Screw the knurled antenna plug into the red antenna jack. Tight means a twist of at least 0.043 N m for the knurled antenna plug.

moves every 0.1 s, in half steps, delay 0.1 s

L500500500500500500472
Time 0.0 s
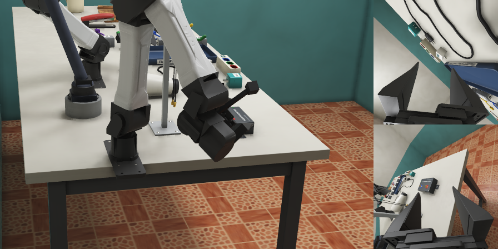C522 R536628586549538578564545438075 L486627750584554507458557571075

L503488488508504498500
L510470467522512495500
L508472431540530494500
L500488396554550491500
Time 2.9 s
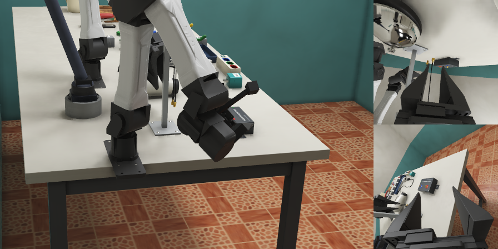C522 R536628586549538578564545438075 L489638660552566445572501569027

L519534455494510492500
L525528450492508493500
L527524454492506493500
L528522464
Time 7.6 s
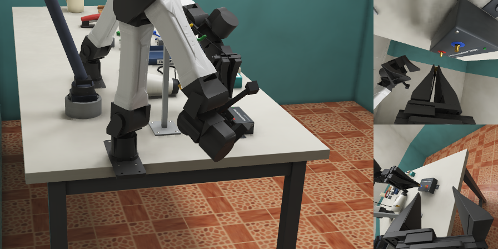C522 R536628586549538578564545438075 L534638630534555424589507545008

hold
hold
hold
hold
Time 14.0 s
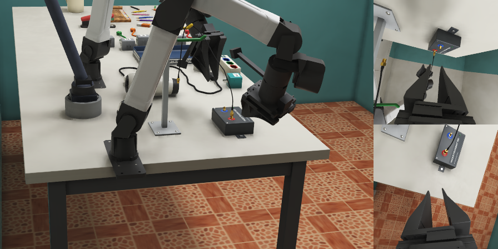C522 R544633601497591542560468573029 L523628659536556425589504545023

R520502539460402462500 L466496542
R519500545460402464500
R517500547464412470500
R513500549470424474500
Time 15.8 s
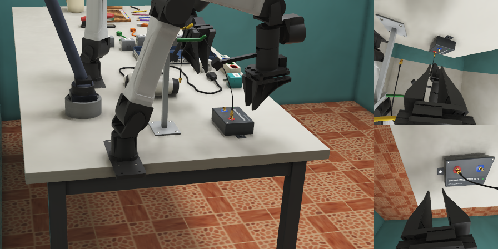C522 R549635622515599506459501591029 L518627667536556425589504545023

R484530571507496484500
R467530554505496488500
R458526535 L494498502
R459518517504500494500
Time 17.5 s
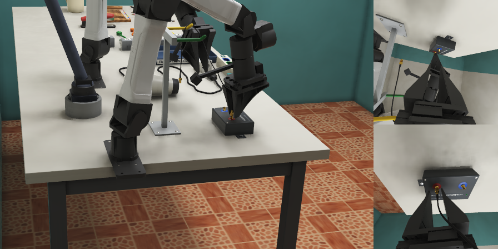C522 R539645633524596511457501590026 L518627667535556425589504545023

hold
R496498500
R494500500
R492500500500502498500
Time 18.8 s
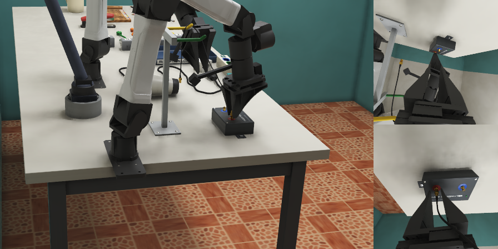C522 R538646633524597509460501592016 L518627667535556425589504545023

R502500498504608504492
R504500496502606502500
R504500496502590502500
R506500496500558500500
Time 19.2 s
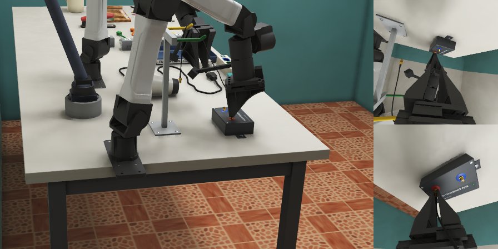C522 R538646633524597498514498599008 L518627667535556425589504545023

hold
hold
hold
hold
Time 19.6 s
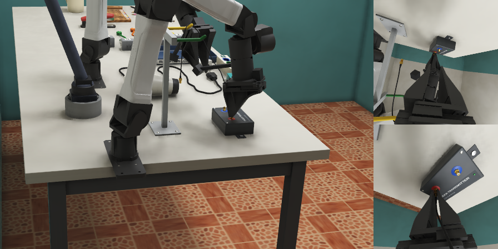C522 R538646633523597494537497593008 L518627667535556425589504545023

R500498502498472498512
R496496506500436496500
R498494508500400496500
R496494508498378494500
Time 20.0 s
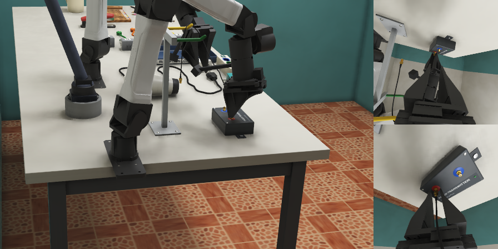C522 R538646633524597496524498597020 L518627667535556425589504545023

R496494506496366494500
R496494506496362494500
R498496506496360496500
R498496508496358498500
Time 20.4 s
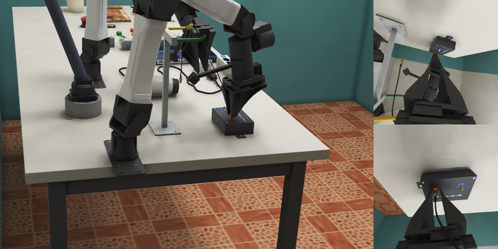C522 R538645634523597512452500588020 L518627667535556425589504545023

R498496508496358496500
R501496510496358496500
R501498510496360496500
R500498508496360496500
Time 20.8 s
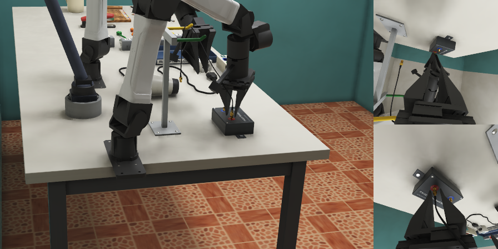C522 R537645634509597523403504523020 L518627667535556425589504545023

R500500502496360498500
R502500500496364498500
R504500498496382498500
R506498494494408496500
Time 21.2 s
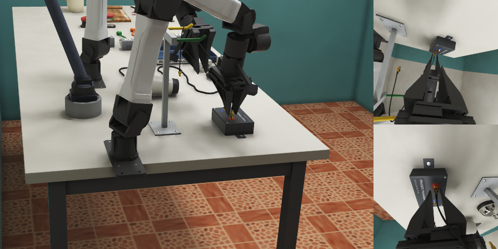C522 R537645635492598521417505444020 L518627667535556425589504545023

R508498494496444496500
R508500494498472498500
hold
hold
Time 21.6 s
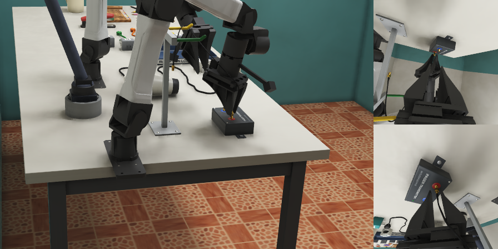C522 R537645634486598515447505415020 L518627667535556425589504545023

hold
R508500496
hold
R508500496498502498490
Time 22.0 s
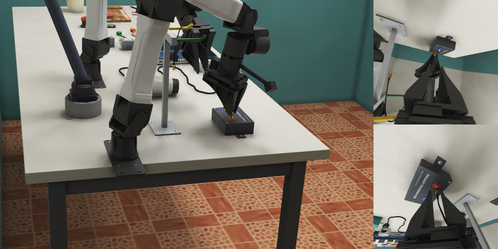C522 R537645634486598515448505415020 L518627667535556425589504545023

R502498498500520500490
R492498502504548500493
R494496504506584498495
R500498500506614498500
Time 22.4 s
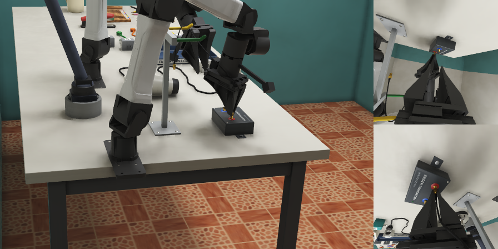C522 R536645634486598516439504421008 L518627667535556425589504545023

R504498496506632500500
R506498492506640502500
R506498492506642504500
R506498492506642504500
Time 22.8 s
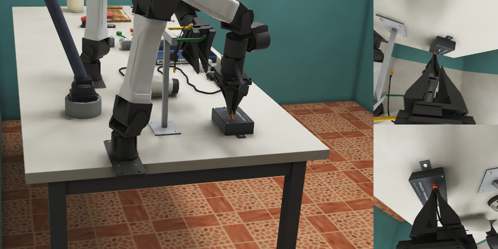C522 R537644634502597524402507481008 L518627667535556425589504545023

R508502494506640504500
R510504493504640504500
R508504494504642504500
R506502492502642504500
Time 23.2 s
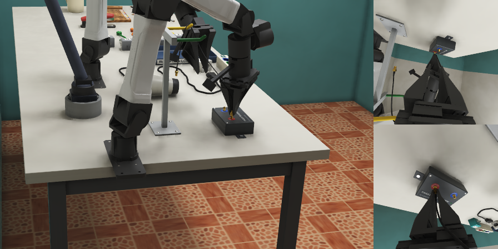C522 R538645634517597519420503559008 L518627667535556425589504545023

R503502490502640504500
R503502490502640504500
R503500490502626502500
R504500492500606502500
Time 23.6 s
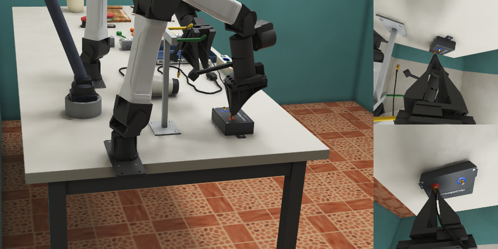C522 R539645633525597504489499599008 L518627667535556425589504545023

R504500494498570502500
R504500494498538502500
hold
hold
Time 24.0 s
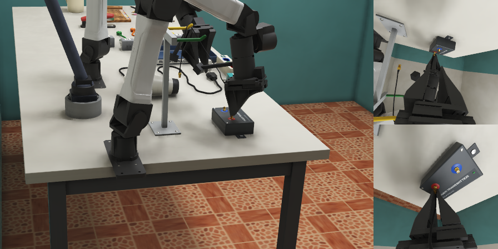C522 R538645632523597493537497593008 L518627667535556425589504545023

hold
R500498502498470498512
R494498508500436496500
R494498508498400494500
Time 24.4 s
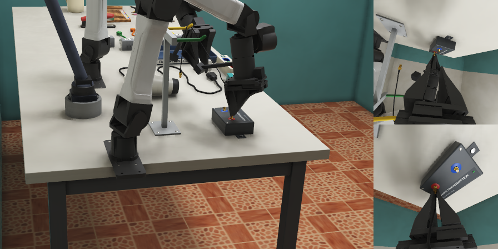C522 R538645633523597494537497593008 L518627667535556425589504545023

R493500508498376494500
R492498506496364494500
R494496506496360494500
R492496502496360496500
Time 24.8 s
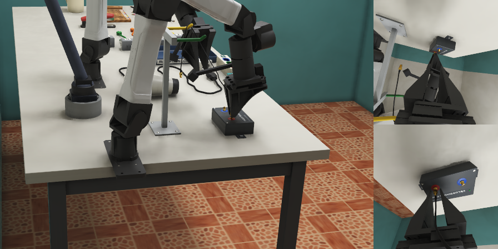C522 R538645634524597508470499596020 L518627667535556425589504545023

R490498501496360498500
R492500502496360498500
R498502508496360496500
R500502508496360496500
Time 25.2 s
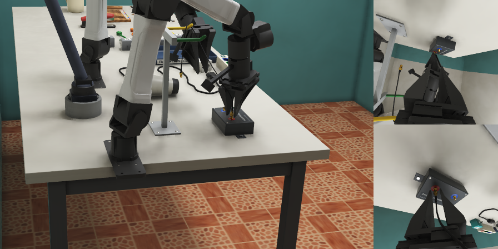C522 R537645634513597521410503543020 L518627667535556425589504545023

R502500508496360496500
R504502504496360498500
R504502498496366498500
R506502496496382498500
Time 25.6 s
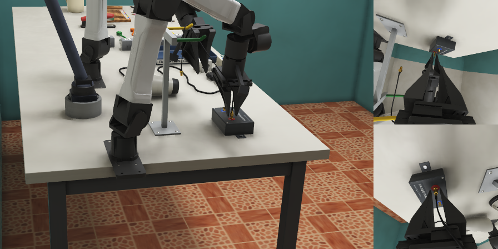C522 R537645634497597522407505463020 L518627667535556425589504545023

R506500496496406496500
R508500496496442498500
hold
hold
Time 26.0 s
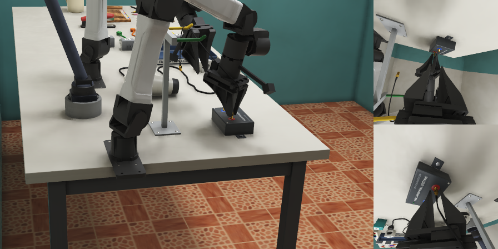C522 R537645634486598515445505417020 L518627667535556425589504545023

hold
hold
hold
R500500502502528500490
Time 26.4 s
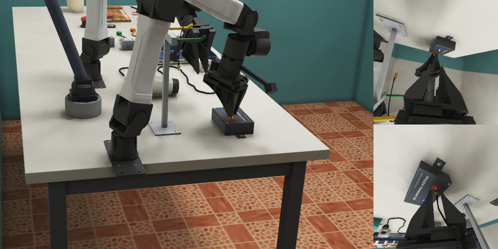C522 R537646634486598514448505415020 L518627667535556425589504545023

R494498504506560500490
R494498502506596500492
R500498498506618498490
R504496494506634500500
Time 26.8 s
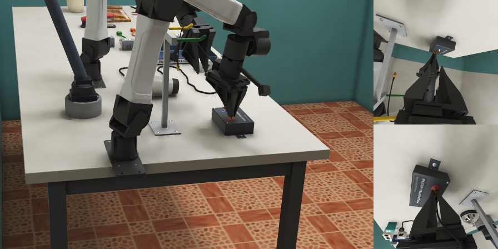C522 R537646634490598519426506433008 L518627667535556425589504545023

R506496492506640502500
R506496492506642502500
R504496494508642502500
R504496494508642502500
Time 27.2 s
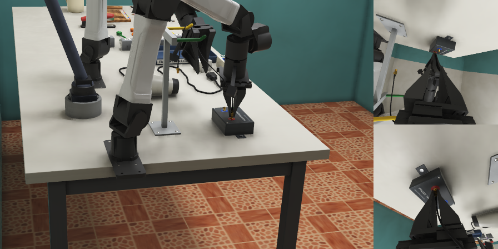C522 R538646633505597524400505497008 L518627667535556425589504545023

R504496494506642502500
R504498494504640502500
R506500494502640504500
R506500494502640504500
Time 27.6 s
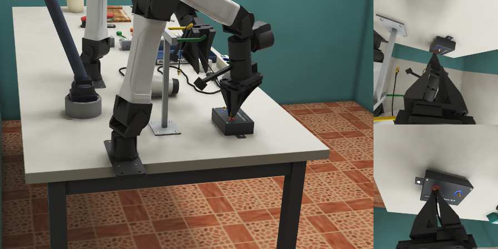C522 R538646633521597515439501579008 L518627667535556425589504545023

R506498494502638504500
R506498494500620502500
R506498494500596500500
R506498494500560500500
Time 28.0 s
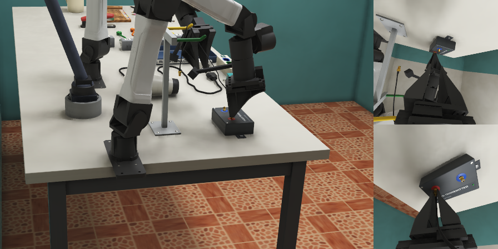C522 R538646633524597499513498599008 L518627667535556425589504545023

hold
hold
hold
R500496502498472498512
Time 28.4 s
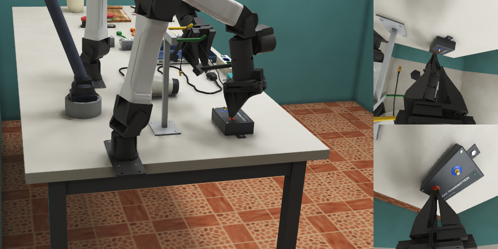C522 R538646633523597494538497593008 L518627667535556425589504545023

R496494506498436496500
R496494508498400494500
R496494506498378494500
R496496506498366494500
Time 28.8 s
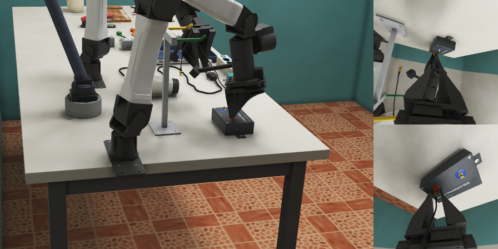C522 R538646633525597500509498600020 L518627667535556425589504545023

R498494506496362494500
R498494508496360494500
R500492508496358494500
R500496506496358496500
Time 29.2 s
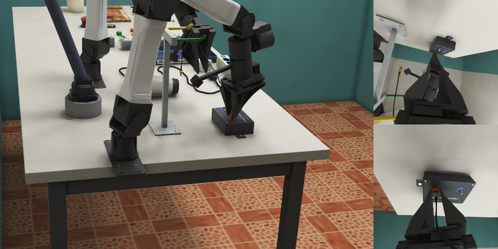C522 R537646634520597515435501576020 L518627667535556425589504545023

R498498506496360498500
R500500508498360498500
R502500508498360498500
R502502502496362496500
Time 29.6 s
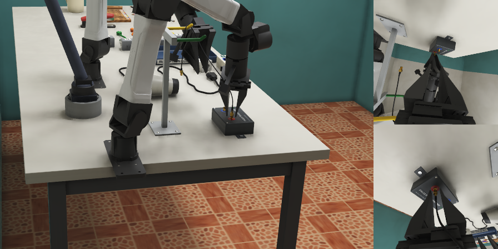C522 R537645634505597524400504502020 L518627667535556425589504545023

R502502498496366496500
R504502496496384498500
R506500496494406498500
R506500496496442498500
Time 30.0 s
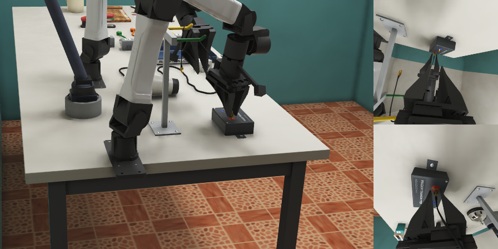C522 R537646633490598518428505431020 L518627667535556425589504545023

R506500496498472498500
hold
hold
hold
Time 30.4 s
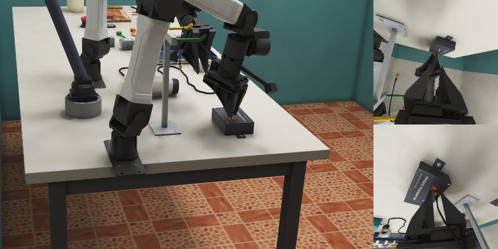C522 R537645633486598514448505415020 L518627667535556425589504545023

hold
R500500500502528500480
R496498504506560500500
R496498502506596500500
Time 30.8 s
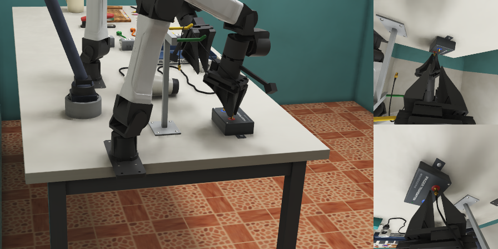C522 R537645633486598515447505415020 L518627667535556425589504545023

R500498496506620500500
R504498492506634502500
R506498492506640502500
R504498492506640502500
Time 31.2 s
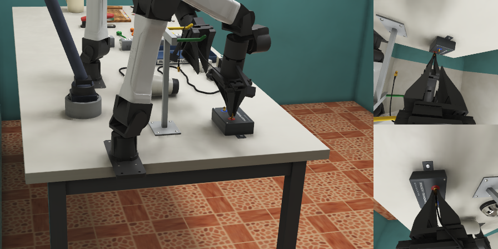C522 R537645634497597523410507458008 L518627667535556425589504545023

R504500494506642502500
R502500494506642502500
R502500494506642502500
R502502494504640504500
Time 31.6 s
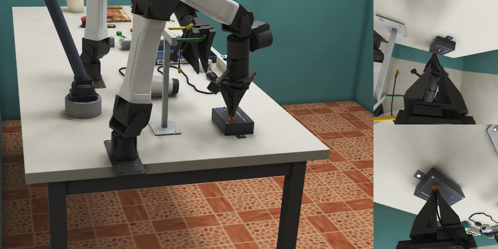C522 R538645633515597521412504548008 L518627667535556425589504545023

R502502494502640504500
R502502494502640504500
R502502494502638504500
R504502494502620504500
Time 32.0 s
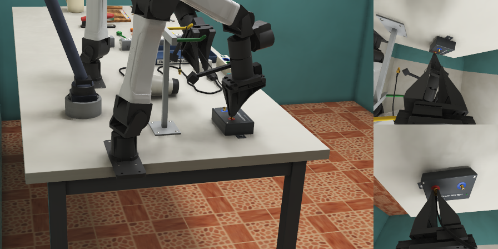C522 R538645633525597507475500597008 L518627667535556425589504545023

R504502494500596502500
R504500496498560502500
hold
R504500494498512500500
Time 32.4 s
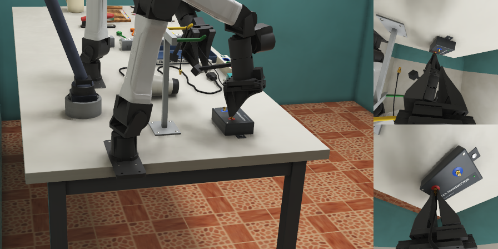C522 R538645633524597494534497594008 L518627667535556425589504545023

hold
hold
hold
R498500500498470498512
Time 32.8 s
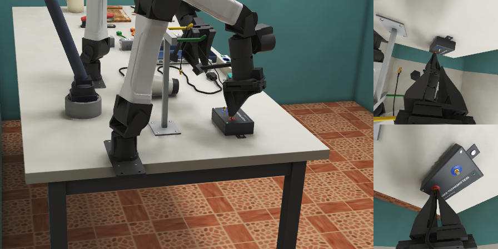C522 R538645633523597493538497592008 L518627667535556425589504545023

R494498506500436496500
R494498506500400496500
R494496504498378494500
R496496504496366494500
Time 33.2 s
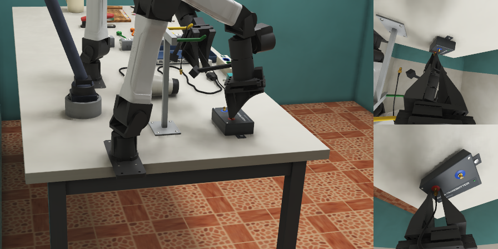C522 R537646633525597500509498600020 L518627667535556425589504545023

R500496506496360494500
R500498506496358496500
R500500506496358498500
R500502508496360498500
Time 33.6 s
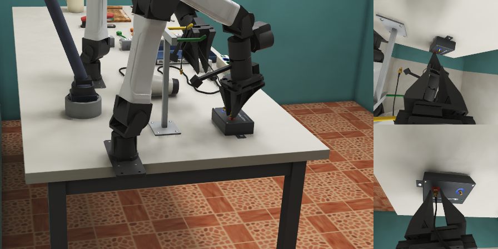C522 R537646634520597516435501576020 L518627667535556425589504545023

R500500508496360496500
R501500510496360496500
R498502508496360498500
R500502504496362498500
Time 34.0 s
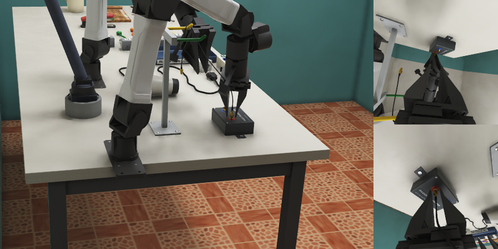C522 R537646634505597524400505503020 L518627667535556425589504545023

R502500500498366498500
R504498498496382498500
R506498496496404496500
R506500496496440498500
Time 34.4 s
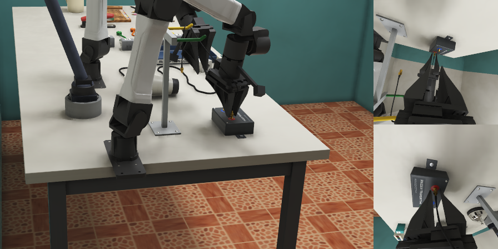C522 R537646634489598518427505431020 L518627667535556425589504545023

hold
hold
hold
hold
